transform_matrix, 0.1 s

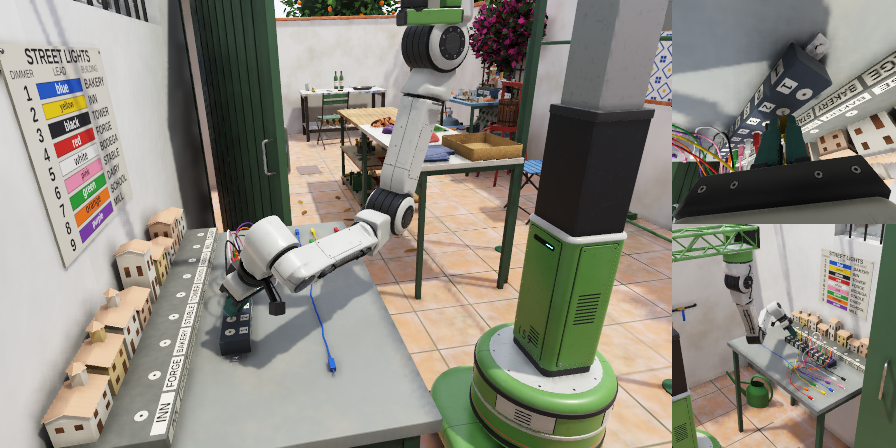R 802 156 71, 42 -40 -81, 69 72 0, 11. Base. Camera 681 929 562, -12 -92 -38, -99 15 -3
matrix: -0.588 0.690 0.423 0.802 0.564 0.724 -0.397 0.156 -0.580 0.005 -0.814 0.071; gripper: 0.011
base: 0.000 0.000 0.000

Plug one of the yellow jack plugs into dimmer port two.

matrix: -0.589 0.690 0.421 0.802 0.565 0.724 -0.395 0.156 -0.577 0.005 -0.817 0.065; gripper: 0.000
